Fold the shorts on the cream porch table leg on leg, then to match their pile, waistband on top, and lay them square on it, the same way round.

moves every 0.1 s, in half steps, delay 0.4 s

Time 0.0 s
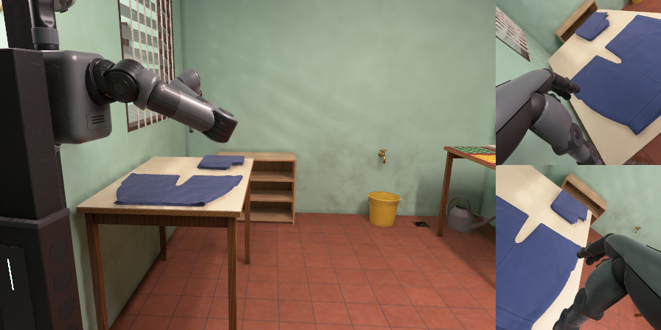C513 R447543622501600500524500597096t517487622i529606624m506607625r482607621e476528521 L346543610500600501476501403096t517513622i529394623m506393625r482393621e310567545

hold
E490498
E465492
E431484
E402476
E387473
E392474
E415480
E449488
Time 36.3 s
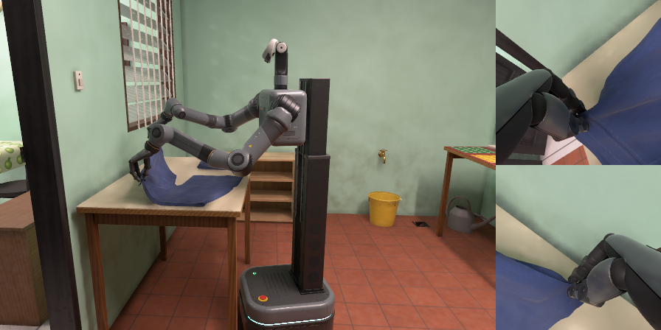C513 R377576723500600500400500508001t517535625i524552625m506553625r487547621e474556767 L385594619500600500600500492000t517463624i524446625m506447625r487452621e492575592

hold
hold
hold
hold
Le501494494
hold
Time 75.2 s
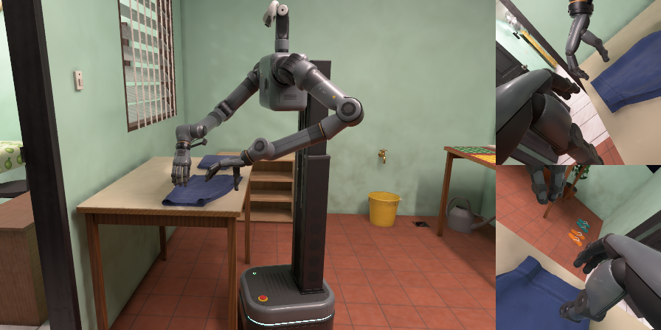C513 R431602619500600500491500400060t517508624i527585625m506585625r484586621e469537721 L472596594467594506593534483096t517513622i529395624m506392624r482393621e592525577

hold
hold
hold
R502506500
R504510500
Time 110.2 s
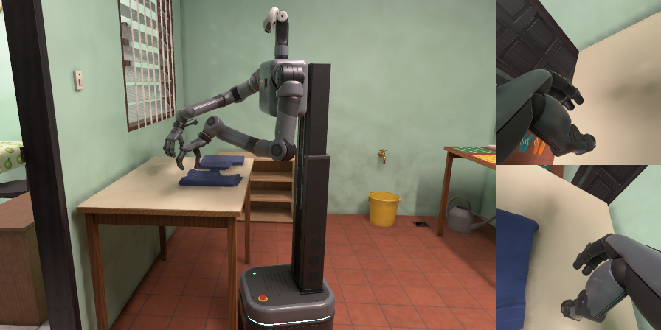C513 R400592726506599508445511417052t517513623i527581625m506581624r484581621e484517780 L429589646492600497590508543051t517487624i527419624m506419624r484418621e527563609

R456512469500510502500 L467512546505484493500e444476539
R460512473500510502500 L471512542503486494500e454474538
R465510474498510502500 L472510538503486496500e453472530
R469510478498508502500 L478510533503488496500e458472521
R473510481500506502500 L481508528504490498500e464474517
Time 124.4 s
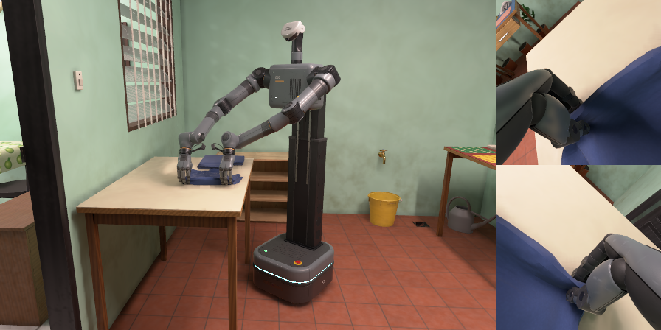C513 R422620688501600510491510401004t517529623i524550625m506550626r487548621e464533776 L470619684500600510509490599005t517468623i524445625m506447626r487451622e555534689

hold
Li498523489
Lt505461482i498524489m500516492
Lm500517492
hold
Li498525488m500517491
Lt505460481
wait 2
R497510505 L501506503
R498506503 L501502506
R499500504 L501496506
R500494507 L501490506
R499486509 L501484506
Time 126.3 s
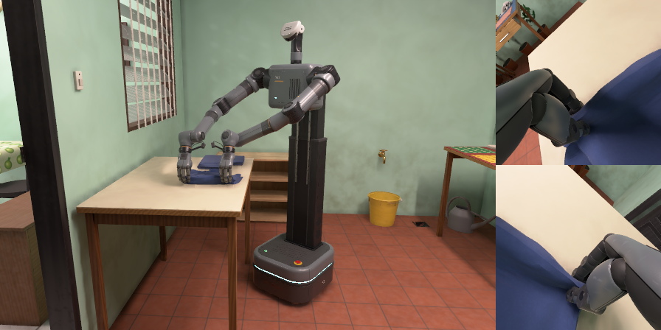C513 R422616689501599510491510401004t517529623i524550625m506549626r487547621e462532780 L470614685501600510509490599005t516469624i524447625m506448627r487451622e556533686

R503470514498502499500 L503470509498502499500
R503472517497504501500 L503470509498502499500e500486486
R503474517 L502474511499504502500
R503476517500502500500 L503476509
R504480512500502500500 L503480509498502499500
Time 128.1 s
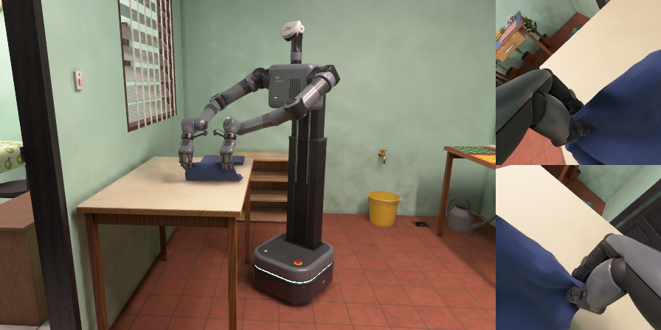C513 R423602697501600507487507401004t517529623i524550625m506549626r487547621e458527796 L471600690501600507514493599004t516468624i524447625m506448627r487451622e557529680

R502446501e499452502 L502444501e501452496
R500452500e499456502 L500450500e501456498
R500458500e500460500 L500458500e500460500
R500460500e500460500 L500460500e500460500
R501460498e500460500 L502460501e500460500
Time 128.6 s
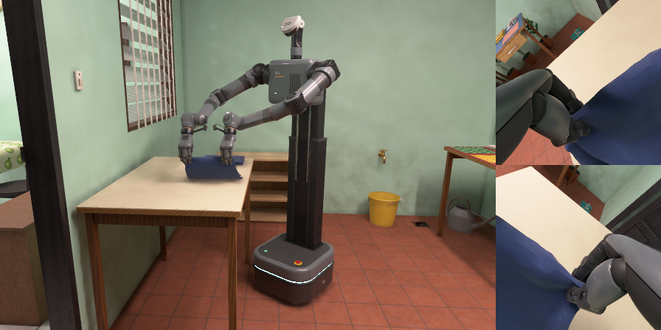C513 R423592697501600507487507401004t517529623i524550625m506549626r487547621e457516796 L471590690501600507514493599004t516468624i524447625m506448627r487451622e557518679

R501458498e500460500 L502460501e501460498
R500460500e500460500 L503462499e500460500
R500470500e502464497 L501470498e501462503
Re502478497 Le499478504
R500498500
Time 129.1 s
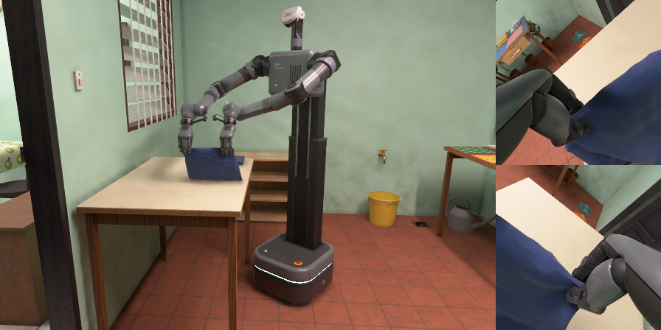C513 R423580697501600507487507401004t517529623i524550625m506549626r487547621e457505796 L471578690501600507514493599004t516468624i524447625m506448627r487451622e557507679

hold
hold
L502496501
hold
R502496501
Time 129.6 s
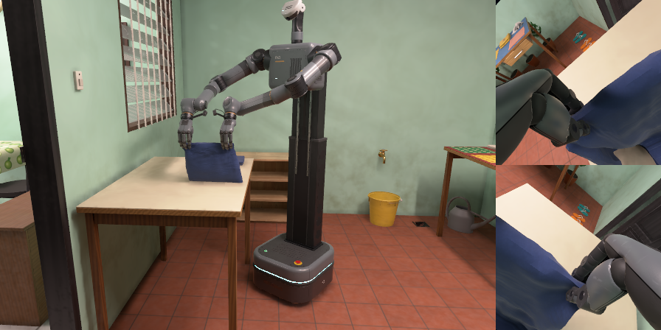C513 R424576696501600507487507401004t517529623i524550625m506549626r487547621e458500796 L472574690501600507514493599004t516468624i524447625m506448627r487451622e557502680

R502494504500502500500 L503496499
R502492504 L503490499
R505486503500502500500 L504484501500502500500
R508480506500502500500 L506480502500504500500
R509476508500504500500 L509476504500504500500
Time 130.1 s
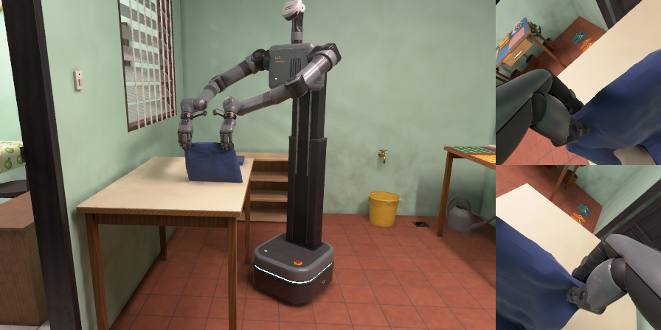C513 R424576697501600507486507401004t517529623i524550625m506549626r487547621e457500796 L472574690501600507514493599004t516468624i524447625m506448627r487451622e557502679

R512472511500504500500 L512472504500504500500
R515468513500506500500 L513468502500506500500
R517466514500506500500 L515466503502506501500
R520466516500506500500 L519466504500506500500
R525468517500508500500 L522468503500508500500e515484474
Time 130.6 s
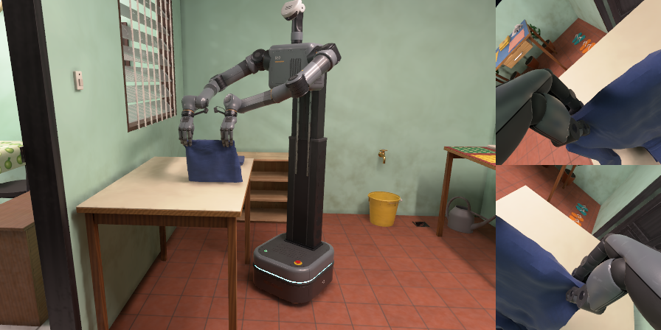C513 R425571698501600506484507402004t517529623i524550625m506549626r487547621e457498800 L473569691501600506516493598004t516468624i524447625m506448627r487451622e559501676

R526468518500510500500 L523470501500510500500
R531472519501510498500 L528472502501510498500
R534476518501510498500 L529474503501510498500
R535478519500510500500 L530478502500512500500
R537478521500512500500 L532478500500512500500
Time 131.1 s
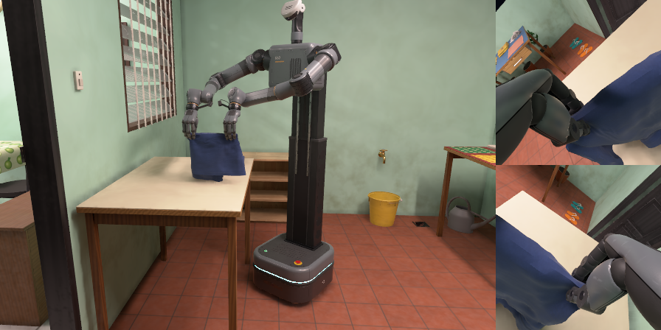C513 R431563702501600506477506403004t516529623i524550625m506549626r487547621e457495809 L478561691501600506522494597004t517468624i524447625m506448627r487451622e564498670

R540480520500512500500 L535480502500512500500
R545482519500512500500 L538482502500512500500
R545484519500512500500 L537484499501512498500
R544486518503512499500 L537486499501512498500
R542488517503510499500 L534488499500510500500
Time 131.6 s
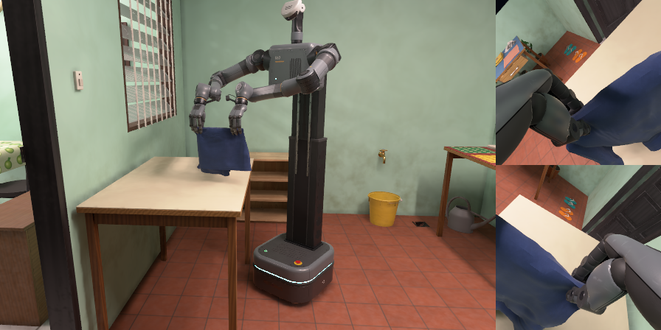C513 R441556708502600506467506406004t516529623i524550625m506549626r487547621e459493816 L487554692502600506534494594004t517468624i524447625m506448627r487451622e571496663

R540490516500510500500 L534490499500510500500
R539494514500510500500 L532494500500510500500e529488483
R535496512500510500500 L529496500500508500500e526486484
R530496509500508500500 L524496500501508498500
R526498508501506498500 L518496498501506498500t505460481
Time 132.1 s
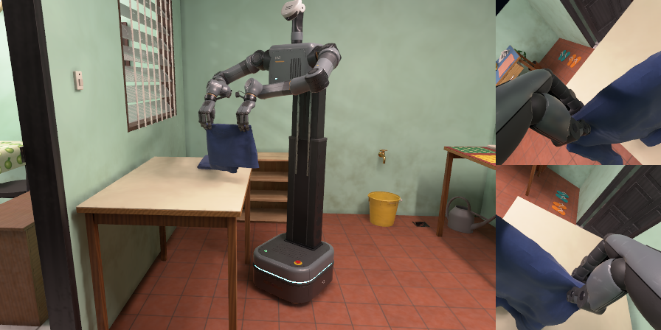C513 R452553712503600506458507410004t516529623i524550625m506549626r487547621e461494822 L496551691503600506542494590004t517468624i524447625m506448627r487451622e580494658

R517498507 L514498497500504500500
R511500505500502500500 L510500500500504500500
R506500502500502500500
hold
L502498501
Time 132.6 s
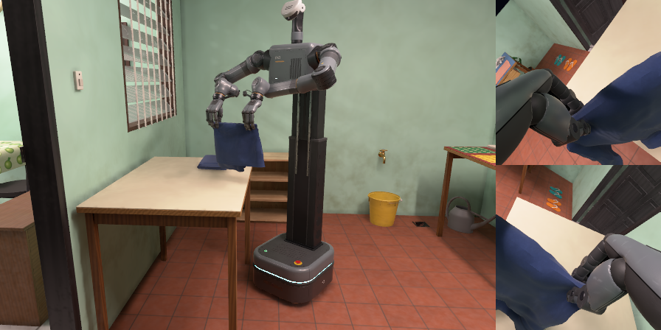C513 R460552715504600506451507413004t516529623i524550625m506549626r487547621e463496824 L503550691503600506549493587004t518468624i524447625m506448627r487451622e586492655

hold
hold
R502498501
hold
hold
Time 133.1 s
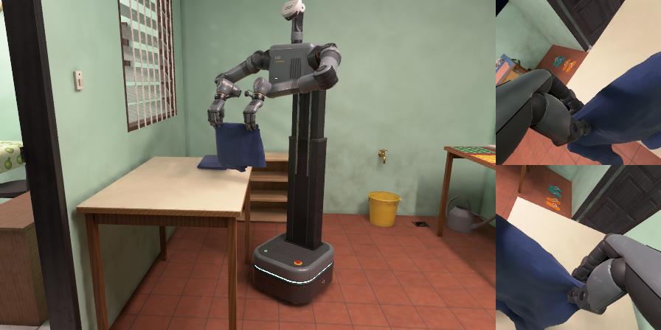C513 R461552715504600506450507413004t516529623i524550625m506549626r487547621e464497824 L503550691504600506550493587004t518468624i524447625m506448627r487451622e586492655

hold
hold
hold
hold
hold
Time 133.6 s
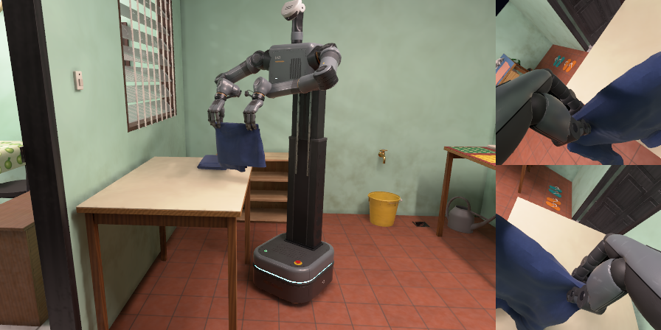C513 R461552715504600506450507413004t516529623i524550625m506549626r487547621e464496824 L503550691504600506550493587004t518468624i524447625m506448627r487451622e586492655

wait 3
B500500498
B500500491
B500500480
B500500470
R498500503 L498500503 B500500461
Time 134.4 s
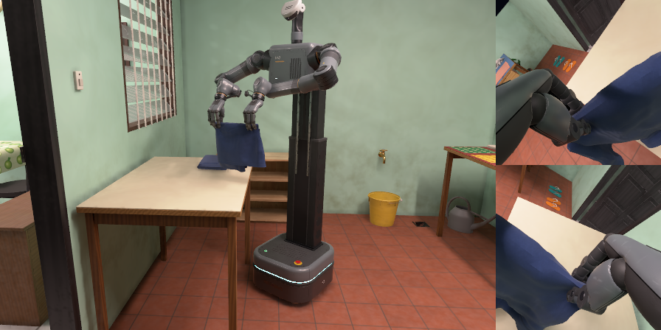C513 R461552715504600506450507413004t516529623i524550625m506549626r487547621e464496824 L503550691504600506550493587004t518468624i524447625m506448627r487451622e586492655

R497500505 B500500454
B500500447
R501498503 B500500441
B500500435
B500500429
